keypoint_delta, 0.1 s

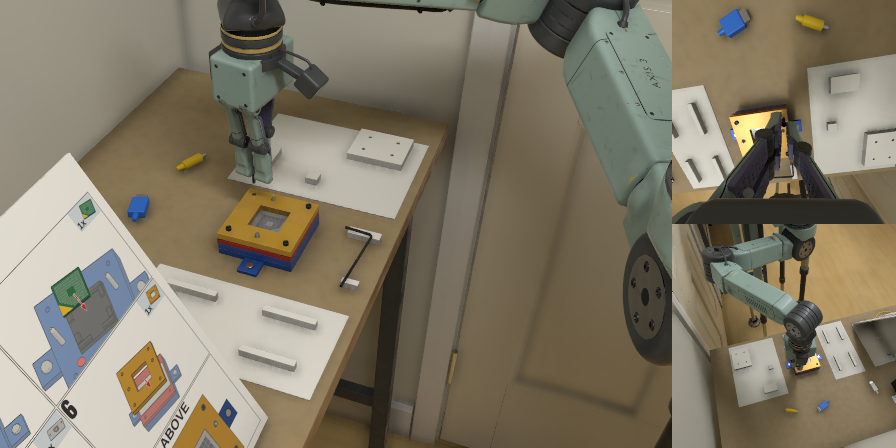R -78 519 725, 0 100 0, 48 0 88, 5. Base. Camera 594, 2 64 76, 100 -3 0

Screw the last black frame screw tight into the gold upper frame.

R496504497503500504496500496 B500500500
